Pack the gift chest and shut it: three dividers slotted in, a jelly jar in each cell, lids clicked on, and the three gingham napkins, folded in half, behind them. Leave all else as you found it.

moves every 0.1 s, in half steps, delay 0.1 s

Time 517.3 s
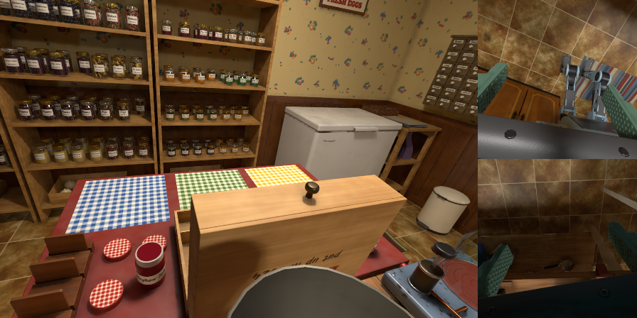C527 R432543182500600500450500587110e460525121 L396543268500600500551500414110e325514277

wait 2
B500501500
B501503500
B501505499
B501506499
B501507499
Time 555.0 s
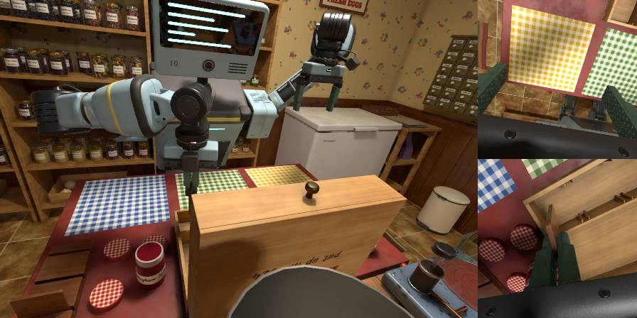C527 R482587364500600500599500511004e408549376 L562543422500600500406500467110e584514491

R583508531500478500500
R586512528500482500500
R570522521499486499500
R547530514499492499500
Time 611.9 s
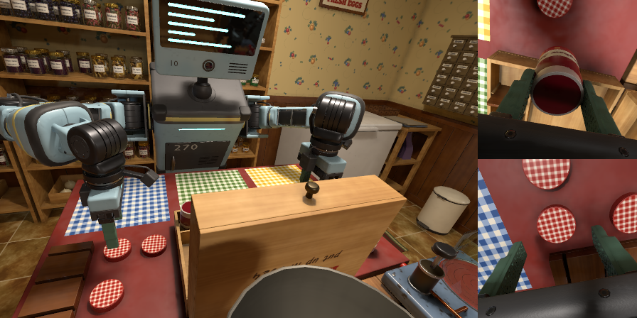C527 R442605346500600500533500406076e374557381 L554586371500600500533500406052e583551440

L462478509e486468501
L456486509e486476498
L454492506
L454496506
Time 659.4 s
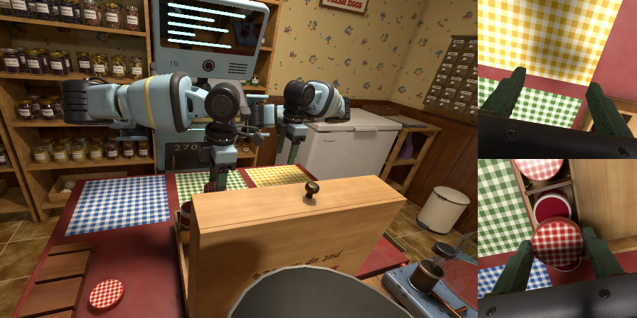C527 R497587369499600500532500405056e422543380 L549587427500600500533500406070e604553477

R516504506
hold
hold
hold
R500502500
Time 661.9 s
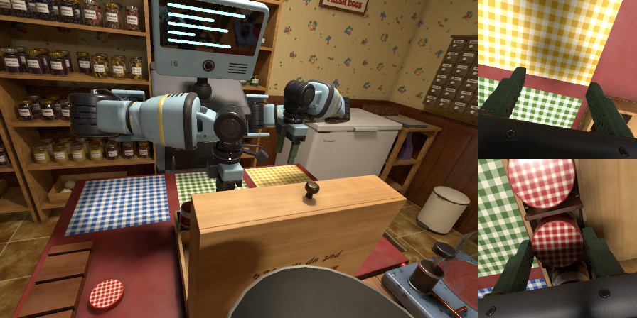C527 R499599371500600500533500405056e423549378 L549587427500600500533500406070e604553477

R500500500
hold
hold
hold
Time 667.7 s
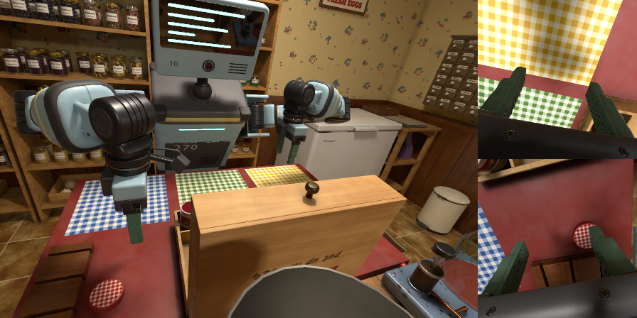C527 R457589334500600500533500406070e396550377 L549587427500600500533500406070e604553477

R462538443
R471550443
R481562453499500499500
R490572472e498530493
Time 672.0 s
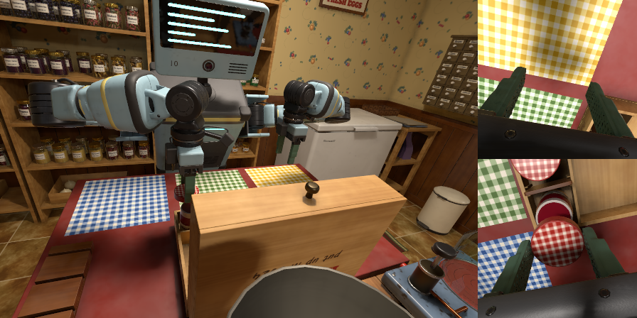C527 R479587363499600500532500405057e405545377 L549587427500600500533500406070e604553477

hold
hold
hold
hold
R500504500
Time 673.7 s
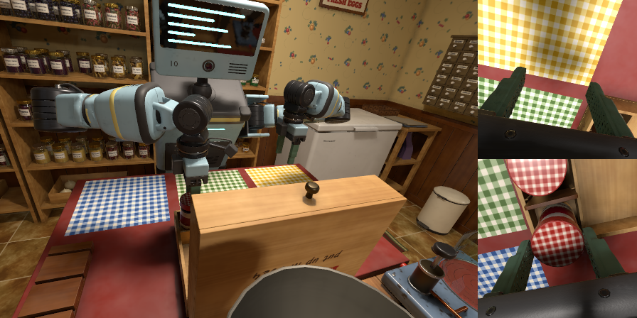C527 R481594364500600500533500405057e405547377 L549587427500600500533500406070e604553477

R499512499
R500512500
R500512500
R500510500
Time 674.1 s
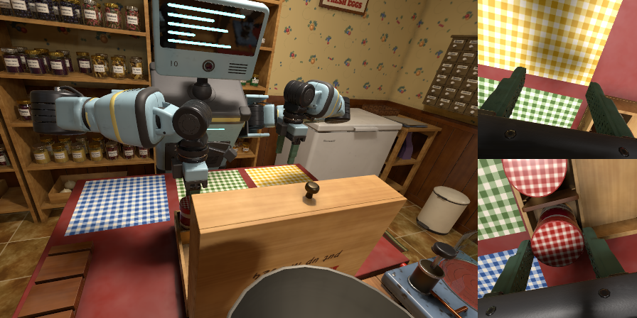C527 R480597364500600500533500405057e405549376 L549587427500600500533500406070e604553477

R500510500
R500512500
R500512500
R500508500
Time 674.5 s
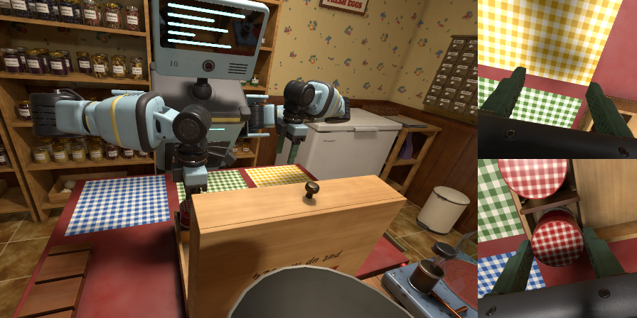C527 R480599364500600500533500405057e405550376 L549587427500600500533500406070e604553477

R500500500
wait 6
R501500499
R501502499
R500504500
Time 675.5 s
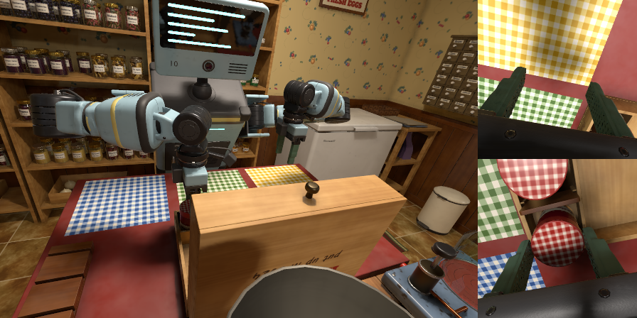C527 R480599364500600500533500405057e405550376 L549587427500600500533500406070e604553477

R500506500
R500508500
R500510500
R500512500
R500514500
R500516500
R500518500
hold
R500518500
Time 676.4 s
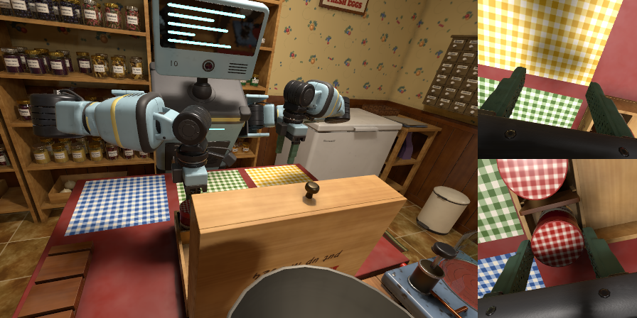C527 R480599364501600499533499405057e405550376 L549587427500600500533500406070e604553477

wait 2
R500512500
R500506500
R500500500
R500494500
R500492500
hold
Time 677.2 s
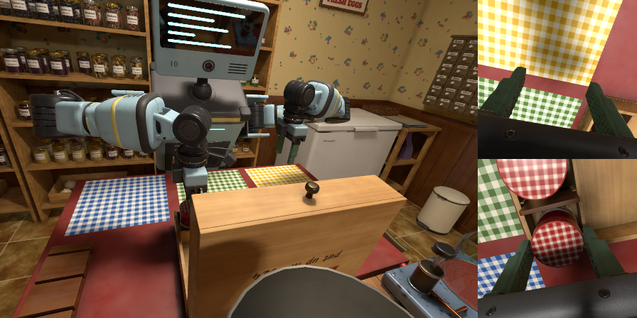C527 R480599364500600500533500405057e405550376 L549587427500600500533500406070e604553477

hold
hold
hold
R500502500
R500504500
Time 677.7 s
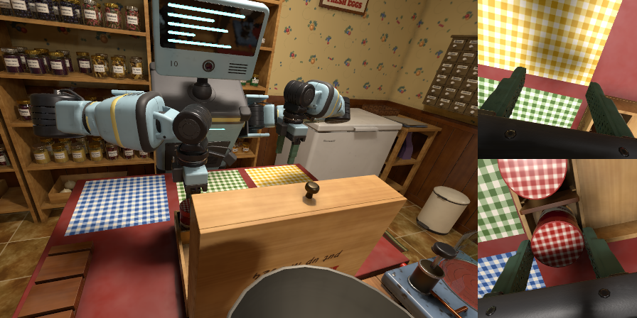C527 R481599364500600500533500405057e405550376 L549587427500600500533500406070e604553477

hold
hold
hold
R500498500500500500514 L500500500500500500497
R500498500500500500511
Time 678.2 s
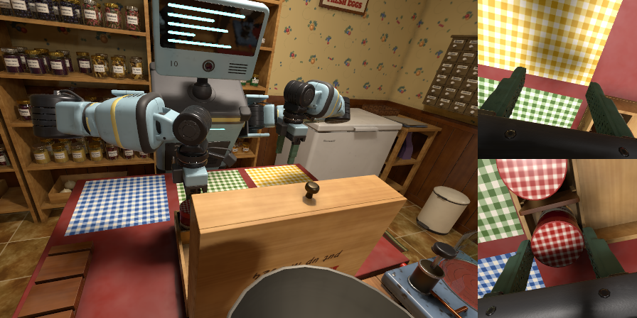C527 R480599364500600500533500405057e405551376 L549587427500600500533500406070e604553477

hold
hold
hold
hold
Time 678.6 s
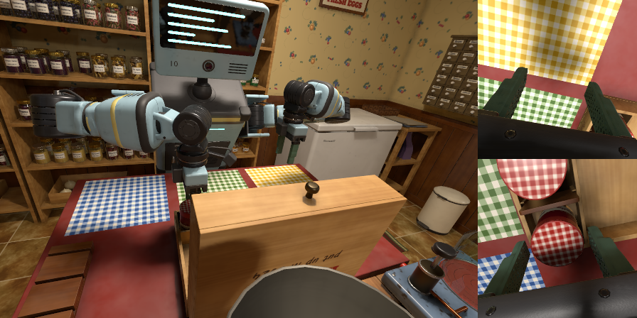C527 R480599364500600500533500405068e405550376 L549587427500600500533500406067e604553477

R500494500 L496502502
R499482501 L489504500
R499470504 L479508499
R496460510 L470512500
R491464527 L462516500
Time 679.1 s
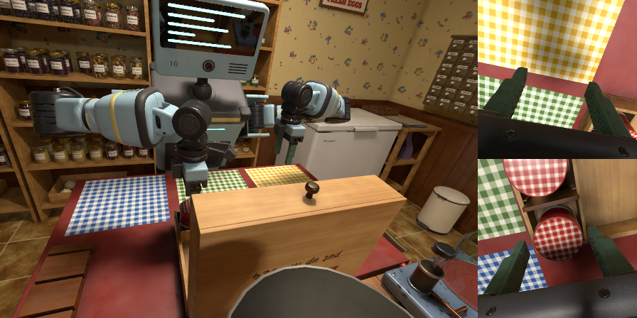C527 R480595364500600500533500405068e405549376 L546588427500600500533500406067e604552475

R482480552 L453520500
R474494566 L449520499
R472502575e469488507 L452520499
R473506576e473486508 L452520499
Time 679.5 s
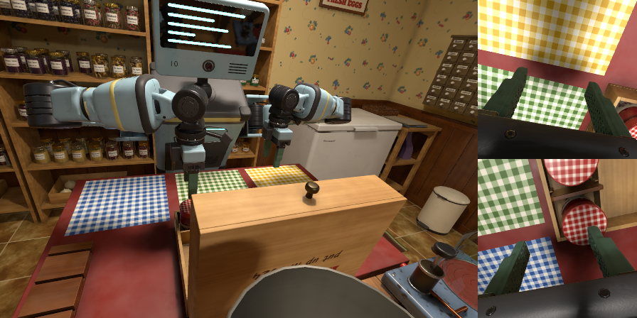C527 R476590376501600500533499405068e399545378 L535593427500600500533500406067e600551465

R473510576 L453520500
R475520575 L453520500e477488463
R475530572 L452522499e473486461
R476538567501498501500 L460526499
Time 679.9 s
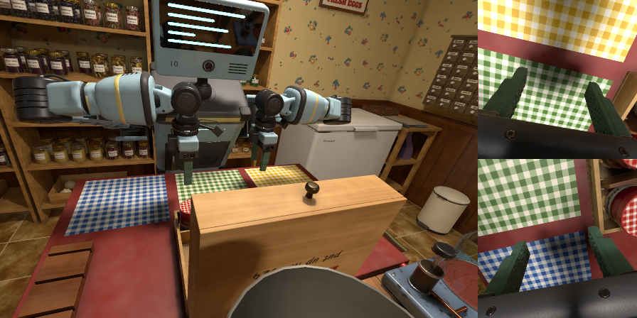C527 R471593391501600499533499405068e395544379 L526597427500600500533500406067e596549459

R476540565 L470532500
R479542555 L482536499
R487548537 L492540500
R494546521e507512495 L497536500
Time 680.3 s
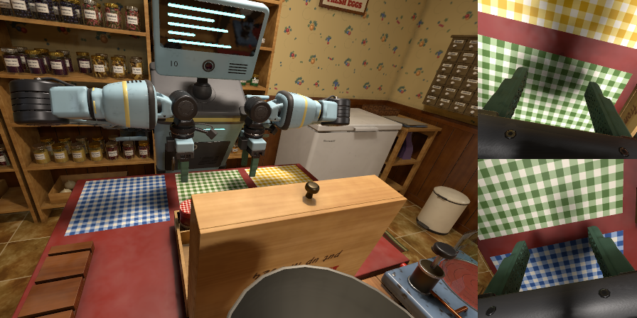C527 R466601405500600500533500406068e394546378 L519604426500600500533500406067e592550452

R498536509 L500526500
R499522501 L500514500
hold
hold
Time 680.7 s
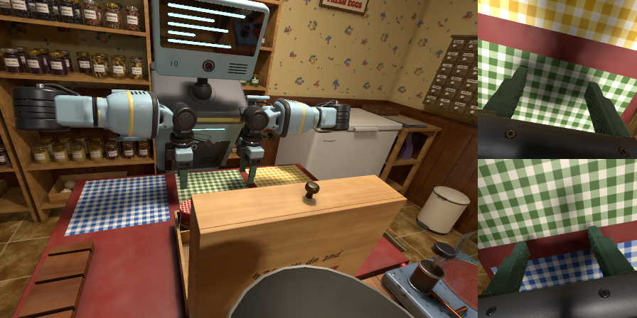C527 R465609408500600500534500406068e395549377 L519610427500600500533500406067e592553450

R500500500 L500500500
hold
R500504500500502500476 L500504500500500500477
R500508500 L499508499500502500500
R501514501499502501500 L500514497
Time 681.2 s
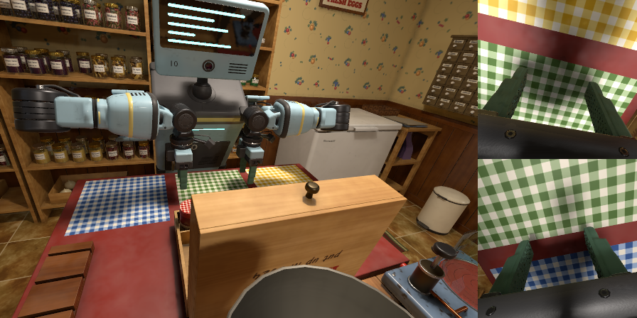C527 R465610408500600500533500406053e395549377 L518610426500600500533500406060e592553450

R500522503499504501500 L498522496500502500500
R500526503 L500526497500502500500
R500528500 L499526499
R500524500 L500524500
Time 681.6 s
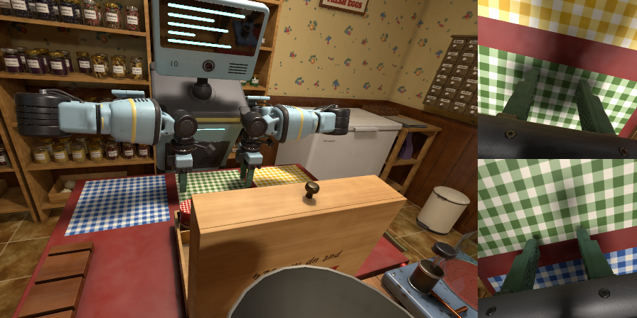C527 R465616409499600500531500405044e397552376 L518616426500600500531500405044e592557449

R500518500 L500518500
R500512500 L500510500
hold
hold
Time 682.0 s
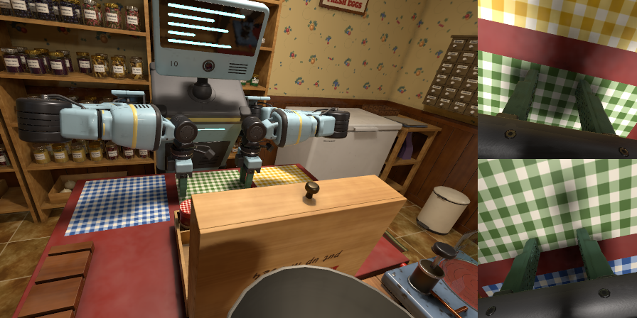C527 R465619409500600500531500405044e397554375 L518618426500600500531500405044e592559448

hold
R500500500 L500500500
R500504500 L500504500
R500506500 L500506500
R500506500 L500506500
R500504500 L500504500
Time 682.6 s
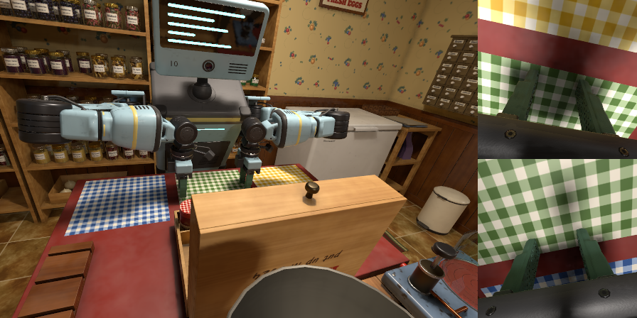C527 R465620409500600500531500405044e397554375 L518619426500600500531500405044e592559448

R500506500 L500504500
R500506500 L500506500
R500506500 L500508500
hold
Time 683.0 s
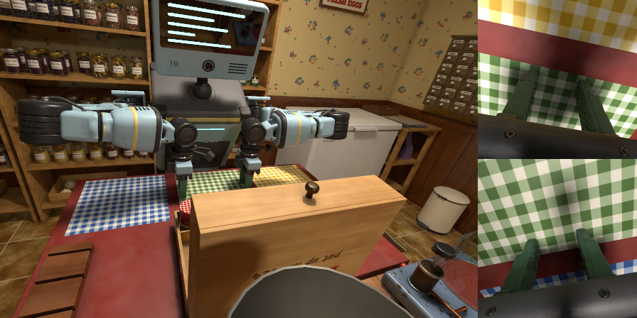C527 R465620409500600500531500405044e397555375 L518620426500600500531500405044e592559448

hold
R500506500500500500497 L500506500500500500497
hold
R500506500500500500497 L500506500501500501497
hold
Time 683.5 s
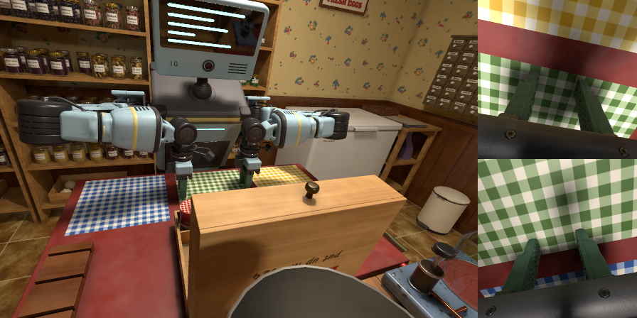C527 R465620409500600500531500405040e397555375 L518620426500600500531500405040e592559448

R501506499500500500497 L500504500500500500497
hold
R500504500500500500497 L500506500501500501497
hold
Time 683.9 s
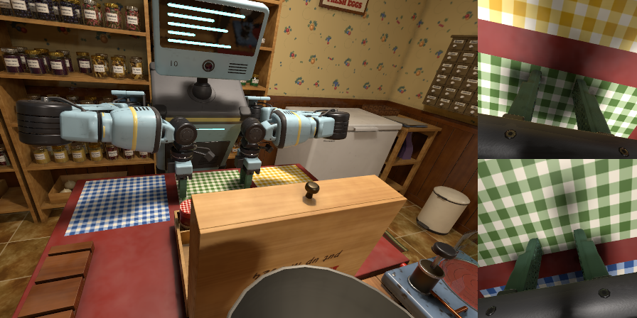C527 R465620409500600500531500405036e397555375 L518620426500600500531500405035e592559448

R501506499500500500497 L500506500500500500497
hold
R500504500500500500497 L501504501501500501497
hold
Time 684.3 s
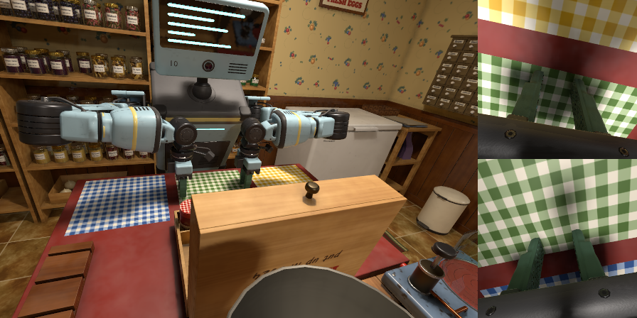C527 R465620409500600500531500405032e397555375 L518620426500600500531500405031e592559448

R501506499499502501497 L500506500500500500497
hold
R500504497500500500497 L501506501503500500497
hold
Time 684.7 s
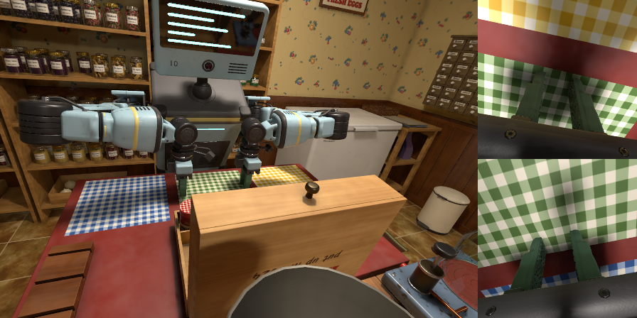C527 R465620409500600500531500405028e397555375 L518620426500600500531500405026e592560448

R501506499500500500497 L500506500500500500497
hold
R500506500500500500497 L500506503501500501497
hold
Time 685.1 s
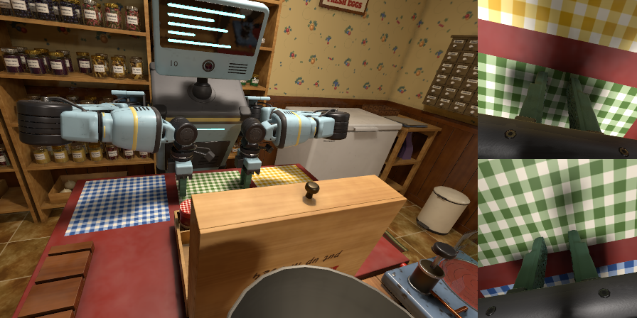C527 R465620409500600500531500405024e397555375 L518620426500600500531500405022e592559448

R500504500500500500497 L500506500500500500497
hold
R500506497500500500497 L501506501503500500497
hold
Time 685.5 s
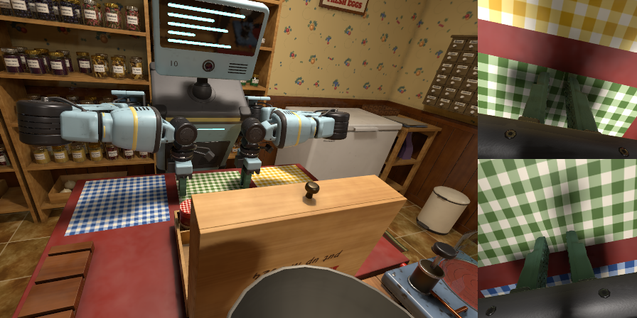C527 R465620409500600500531500405020e397555375 L518620426500600500531500405018e592560448

R500506497500500500497 L500504500500500500497
L500506500
R500504500499500501497 L501506501500500500497
hold
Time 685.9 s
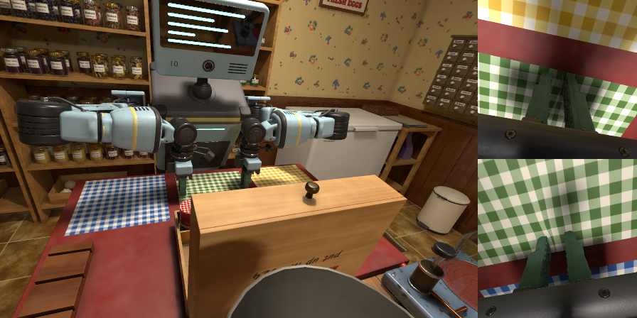C527 R465620409500600500531500405016e397555375 L518620426500600499531499405014e592560448

R501506499500500500497 L500506500501500501497
hold
R500506497500502500497 L500506500500500500497
hold
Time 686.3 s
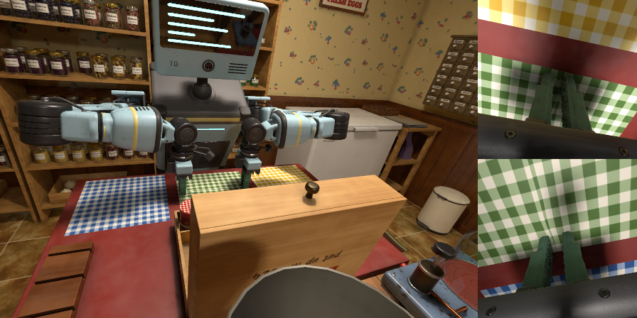C527 R465620409500600500531500405012e397555375 L518620426500600499531499405009e592560448

R499504499500500500497 L500506500501500501497
hold
R501506499500500500497 L501506499500500500497
hold
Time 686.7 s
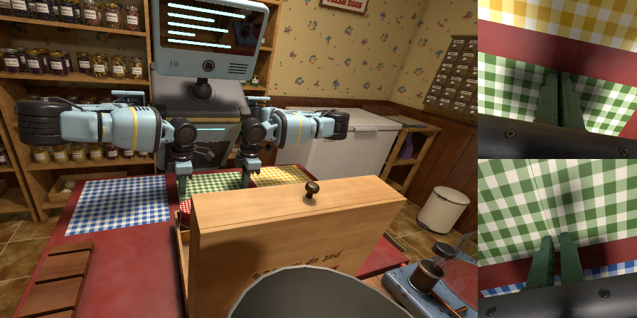C527 R465620409500600500531500405003e397555375 L518620426500600500531500405000e592560448

R500506500499500501497
hold
L500504500
hold
L500506500
R499504499
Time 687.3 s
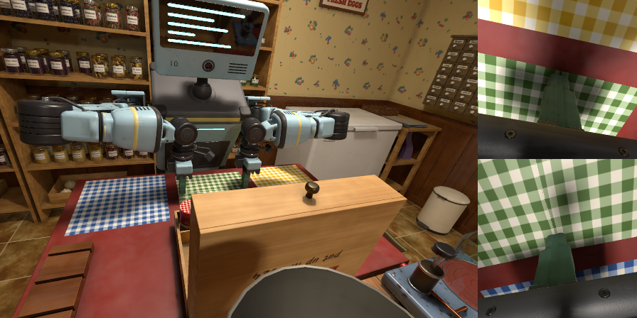C527 R465620409500600499531499405000e397555375 L518620426500600499531499405000e592560448

hold
R500506500
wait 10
R499498499 L500498500
R500490500 L501490501
R500482500 L500484500
R500480500 L500482500
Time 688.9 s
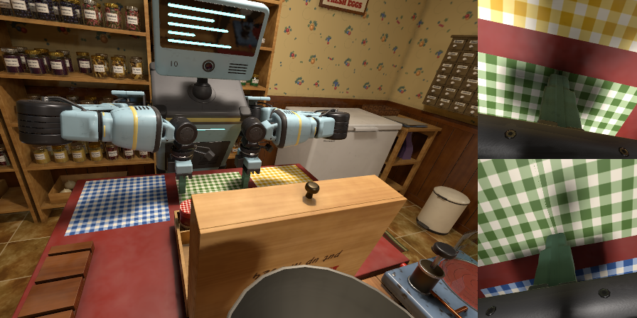C527 R465619409500600499531500405000e397554375 L518618426500600500531500405000e592559448

R500486500 L500484500
R500494500
hold
R500500500500500500540 L500500500500500500540
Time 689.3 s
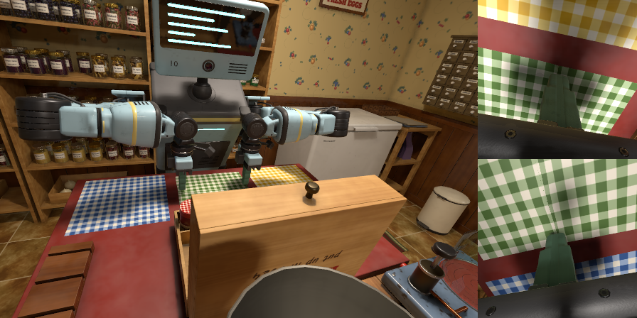C527 R465616409500600499531499405000e397553376 L518616426500600500531500405000e592558449

R500500500500500500540 L500500500500500500540
R500500500500500500539 L500500500500500500540
L500500500500500500527
hold
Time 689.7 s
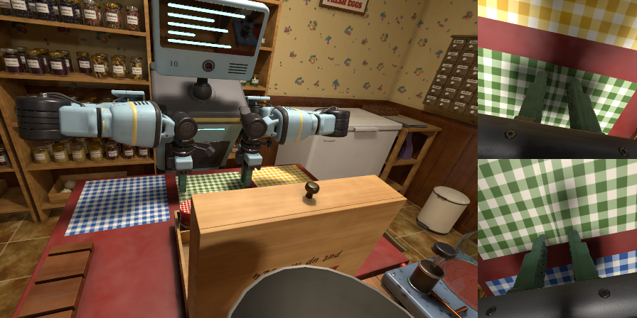C527 R465616409499600499531499405040e397553376 L518616426500600500531500405039e592558449

hold
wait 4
R500506500 L500508500
R500514500 L500514500
R500516500501500499500 L500516500
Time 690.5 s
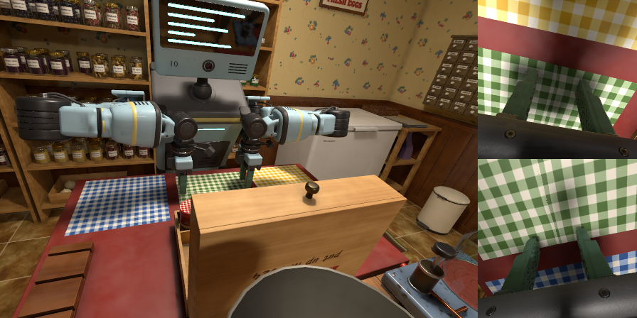C527 R465617409500600499531499405043e397554375 L518617426500600500531500405044e593559449

R500514500 L500514500
R500508500
L500502500
hold
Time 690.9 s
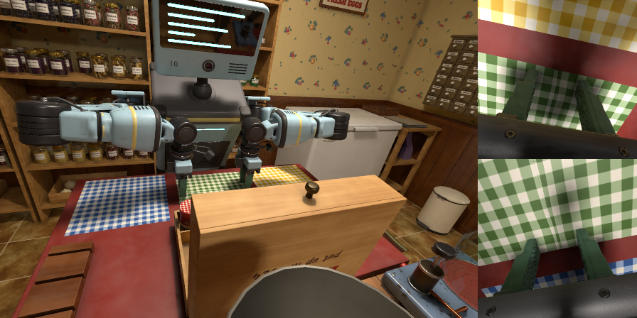C527 R465619409500600500531500405043e397555375 L518619426500600500531500405044e593560448

hold
R500502500 L500502500
R500504500 L500504500
R500506500 L500504500
L500504500
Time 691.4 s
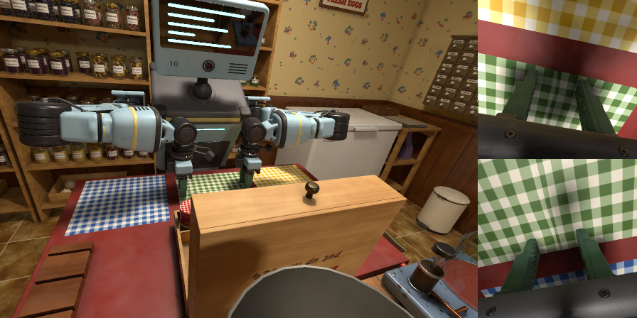C527 R465620409500600500531500405043e397555375 L518620426500600500531500405044e593560448

R500504500 L500504500
L500506500
hold
R500506500
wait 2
R500504500500500500522 L500504500501500499521
hold
